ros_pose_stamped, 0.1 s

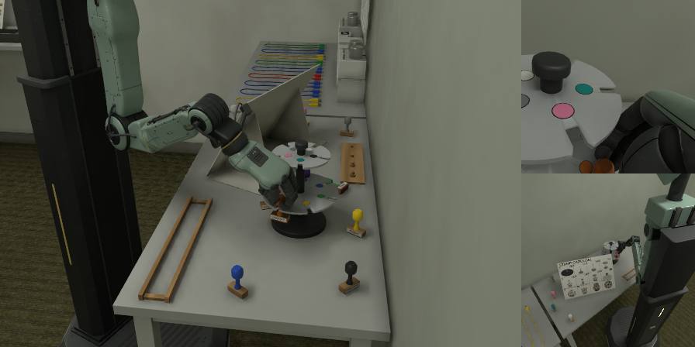R 512 21 112, 5 34 -94, 99 -13 0, 17, tips 18 37 148, 30 73 150, 8 72 150, -14 52 67. Base. Camera 1007 -879 728, -46 75 -47, 86 52 0
pose: {position: {x: 0.5122, y: 0.0210, z: 0.1116}, orientation: {x: -0.742, y: -0.648, z: -0.130, w: 0.114}}
gripper: {position: 0.0167}
thumb: {thumb_x: 0.0183, thumb_y: 0.0368, thumb_z: 0.1483}
index: {index_x: 0.0304, index_y: 0.0730, index_z: 0.1499}
middle: {middle_x: 0.0080, middle_y: 0.0722, middle_z: 0.1499}
ring: {ring_x: -0.0142, ring_y: 0.0516, ring_z: 0.0670}
base: {forward: 0.0000, left: 0.0000, turn_left: 0.000}

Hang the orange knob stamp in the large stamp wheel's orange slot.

pose: {position: {x: 0.5124, y: 0.0218, z: 0.1109}, orientation: {x: -0.741, y: -0.648, z: -0.130, w: 0.115}}
gripper: {position: 0.0021}
thumb: {thumb_x: 0.0193, thumb_y: 0.0428, thumb_z: 0.1463}
index: {index_x: 0.0296, index_y: 0.0684, index_z: 0.1486}
middle: {middle_x: 0.0080, middle_y: 0.0688, middle_z: 0.1488}
ring: {ring_x: -0.0142, ring_y: 0.0517, ring_z: 0.0669}
base: {forward: 0.0001, left: 0.0000, turn_left: 0.000}
